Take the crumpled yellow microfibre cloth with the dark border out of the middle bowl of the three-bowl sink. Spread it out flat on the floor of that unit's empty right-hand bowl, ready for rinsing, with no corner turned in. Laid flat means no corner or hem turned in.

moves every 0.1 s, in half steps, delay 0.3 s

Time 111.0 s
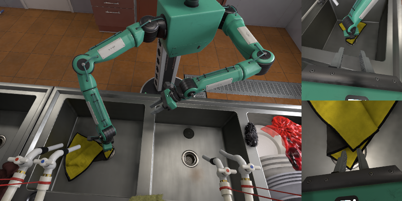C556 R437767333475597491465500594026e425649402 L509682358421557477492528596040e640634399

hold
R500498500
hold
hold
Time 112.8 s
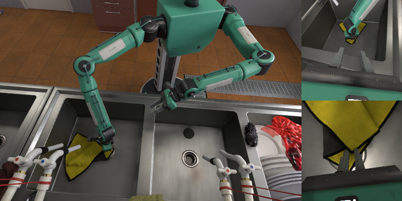C556 R436769334476597491465500594025e426650401 L509682358421557477492528596040e640634399

R491516500
R496512502
R499506503
hold
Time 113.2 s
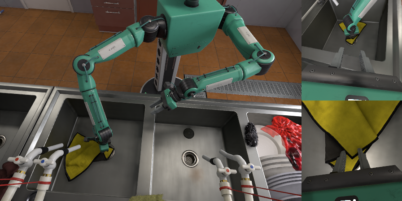C556 R432769333476597492465500594030e426650401 L509682358421557477492528596040e640634399

hold
R499500503498500501490
R500502504497500499490
R500500504499500498490
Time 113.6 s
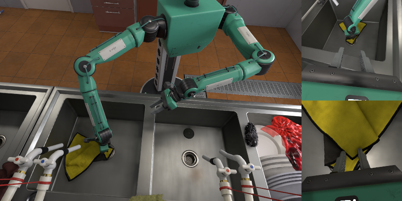C556 R432770333475597491465499594030e426651401 L509682358421557477492528596040e640634399

R501500502500500500490
R501500502500500500493
R501500502500500500495
hold
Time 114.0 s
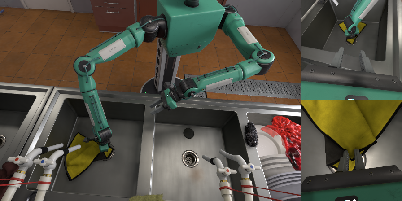C556 R432770333476597491466500594011e426651401 L509682358421557477492528596040e640634399

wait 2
R501492502
R504482503
R509470500
R512462498498498501500
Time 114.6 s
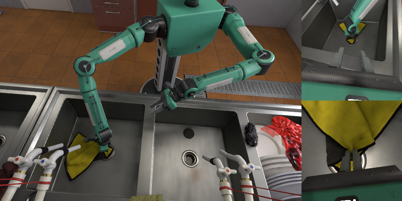C556 R432771333476597491465500594007e426651401 L509682358421557477492528596040e640634399

R520458494495494507500
R522460491491490514500
R522468491490490515500
R517478493492492511500
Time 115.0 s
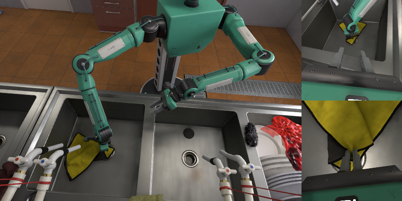C556 R433766332476597491465500594007e424649403 L509682358421557477492528596040e640634399

R512486496
Re506496490
R501496502498500501500
hold
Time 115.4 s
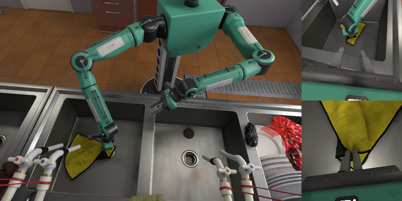C556 R438759330468593483458503591007e423647403 L509682358421557477492528596040e640634399

hold
hold
hold
R517498493497496499500
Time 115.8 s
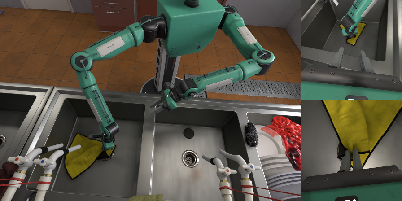C556 R438759330467593482458503591007e423646403 L509682358421557477492528596040e640634399

R536500483496492497500
R558500472493488495500
R572498465490484494500
R578500459487482493500
R575502454486482491500
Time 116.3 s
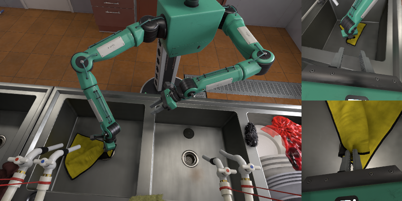C556 R441759328469593480456505590007e425647402 L509682358421557477492528596040e640634399

R566506445485484490500e533516464
R556510439485486488500e535514464
R537514438485490485500
R524518433486492482500
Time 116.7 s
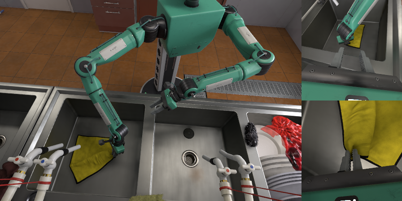C556 R456760320477592469446514583006e429649396 L509682358421557477492528596040e640634399

R514520432485494481500
R509520435484496482500
R504516448488496486500
R503508462490496489500
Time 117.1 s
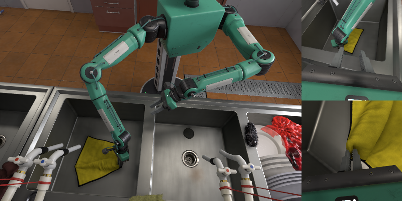C556 R465764306489590459442528576006e436653390 L509682358421557477492528596040e640634399

R501502481
hold
R501496502
hold
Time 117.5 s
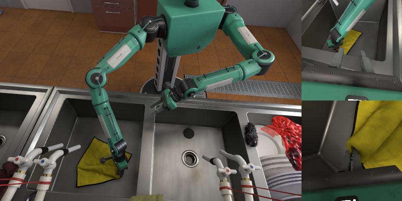C556 R467768294500587451443541572006e441658387 L509682358421557477492528596040e640634399

R501498502500502500534
hold
R502498504500500500500
hold
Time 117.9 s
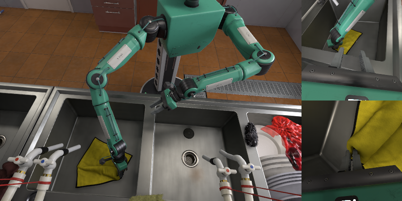C556 R466768293501587450444542571008e441659387 L509682358421557477492528596040e640634399

hold
hold
R500498504
R500484509502500499500
R500464518503502496500e482476509
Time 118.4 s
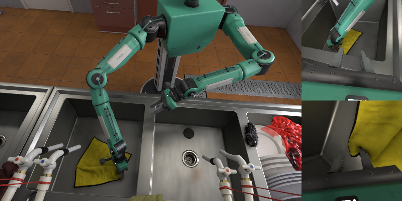C556 R467767293501587450444542571039e441658387 L509682358421557477492528596040e640634399

R501446540504504491500e463462524
R505442565509504486500
R509458590512504485500
R515476603514506484500
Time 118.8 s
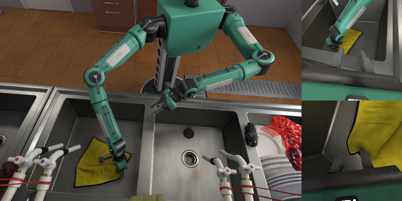C556 R467763295502587451445542573040e439656388 L509682358421557477492528596040e640634399

R513490595513506486500
R510494567510504488500
R508496537
R503498514
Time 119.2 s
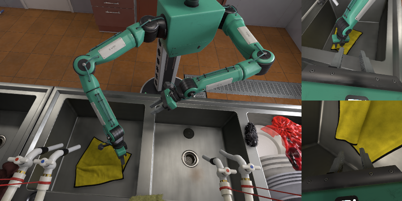C556 R468756314510590459453541578040e427649399 L509682358421557477492528596040e640634399

hold
hold
R508508494501498502500
R513520486504498503500
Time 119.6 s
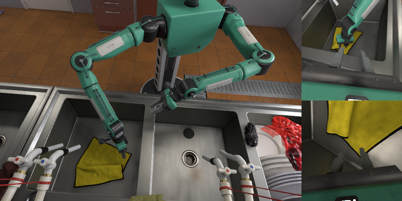C556 R469755320513591461456540580040e423647404 L509682358421557477492528596040e640634399

R517534480505496506500e536516456
R517540480504496507500
R513534486
R505524497
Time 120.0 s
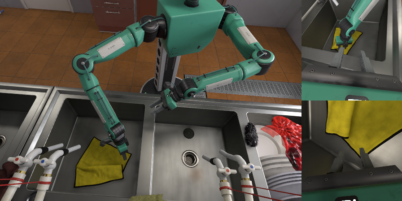C556 R471759318512592463454538580040e425649401 L509682358421557477492528596040e640634399

R501516502
R501510502
hold
R501500502
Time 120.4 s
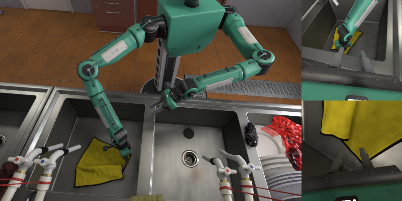C556 R473766315510593464452536580040e431652395 L509682358421557477492528596040e640634399

R501498502
hold
hold
R501500502
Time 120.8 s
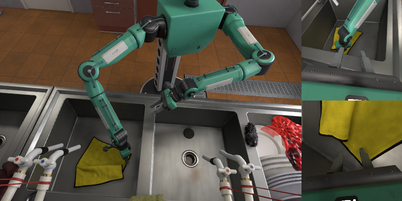C556 R473767315510593464452536580040e432653395 L509682358421557477492528596040e640634399

R501504502
R501506502500498500500
R501504502
R501504502
R501506502
R501496502
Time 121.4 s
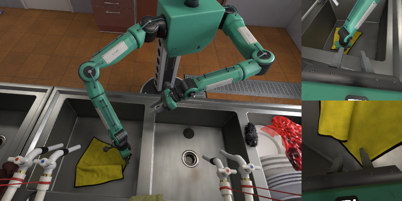C556 R473769315511593464451536580040e432654394 L509682358421557477492528596040e640634399

hold
hold
hold
hold
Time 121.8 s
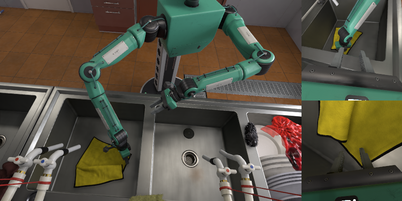C556 R473769315511593465451536580040e432654394 L509682358421557477492528596040e640634399

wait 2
R502500504
R501500506
R499500519501502502500
R495502534504502503500
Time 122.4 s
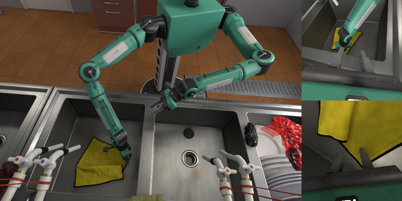C556 R473769315511593464451536580040e432654394 L509682358421557477492528596040e640634399

R494506553508502503500
R492510567510504502500
R492514574513504502500
R491516577513504502500
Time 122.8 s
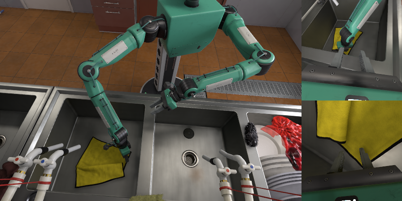C556 R472769320509594466452534581040e431653396 L509682358421557477492528596040e640634399

R489518578514504502500
R488518581515504503500
R489520583513504504500
R490518580513504502500
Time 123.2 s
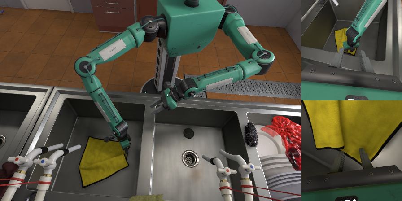C556 R470770334507596473454527584038e426652401 L509682358421557477492528596040e640634399

R489516569512502501500
R493514551507502501500
R496514531
hold
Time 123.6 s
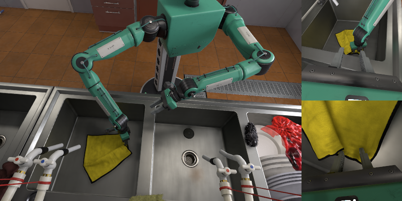C556 R468771350505598483456517588039e421650407 L509682358421557477492528596040e640634399

hold
R497512508
R497510508
R498494505502500499500
R501476502
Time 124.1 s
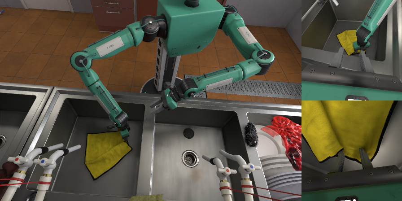C556 R468771353504599484456516588039e420649408 L509682358421557477492528596040e640634399

R508456489501502497500
R513446482503506494500
R514460479506514486500
R515480481509522479500
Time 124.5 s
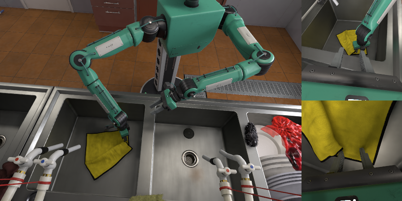C556 R467768353505599486456515589040e420649410 L509682358421557477492528596040e640634399

R517492480511526478500
R520494478511526478500
R519494476510524477500
R520494474510524477500
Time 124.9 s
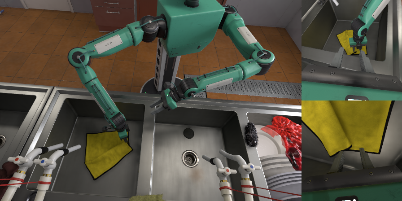C556 R470761348514598490469514594040e419647411 L509682358421557477492528596040e640634399

R520496474510526477500
R520496474511526478500
R520496474510526477500
R520496474509524479500e515512481
